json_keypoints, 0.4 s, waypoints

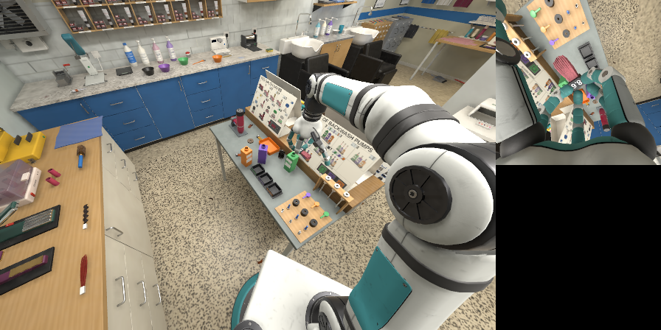R 540 229 430, 0 0 -100, 43 90 0, 93, tips 0 -119 127, 17 -3 143, 14 18 147, -14 18 146, -17 -3 143. Base. Head 25 50. Camera 11 219 904, 58 27 -77, 42 -91 0
{"arm": {"points": [539.7, 229.5, 550.2, 515.0, 178.3, 430.3, 564.1, 280.5, 430.2], "thumb": [0.0, -118.6, 127.1], "index": [17.5, -3.5, 143.4], "middle": [13.7, 18.2, 146.5], "ring": [-13.7, 18.0, 146.3], "little": [-17.3, -3.5, 143.0]}, "base": [0.0, 0.0, 0.000], "head": [0.438, 0.873]}

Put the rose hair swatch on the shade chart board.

{"arm": {"points": [540.0, 229.6, 550.0, 515.2, 178.3, 430.1, 564.3, 280.7, 429.9], "thumb": [0.0, -118.6, 127.4], "index": [3.7, -2.3, 135.9], "middle": [13.6, 18.0, 146.4], "ring": [-13.5, 17.8, 146.2], "little": [-4.6, -3.3, 136.2]}, "base": [12.8, -68.8, 0.002]}
